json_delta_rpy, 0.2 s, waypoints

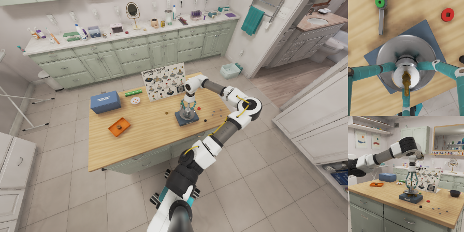R 251 -617 1006, 0 1 -100, -99 14 1, 47, tips 0 -29 199, 26 15 199, -26 16 199. Base. Head -59 58. Camera 55 -71 1838, 27 -45 -85, -85 -52 0

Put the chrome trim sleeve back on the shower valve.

{"arm": {"position": {"x": 0.1, "y": -0.4, "z": -3.4}, "grip": 0.18, "thumb": {"thumb_x": 0.0, "thumb_y": 16.3, "thumb_z": -4.1}, "index": {"index_x": -20.1, "index_y": -12.0, "index_z": -6.5}, "middle": {"middle_x": 22.2, "middle_y": -15.5, "middle_z": -7.9}}, "base": {"forward": -0.1, "left": -0.2, "turn_left": 0.0}}
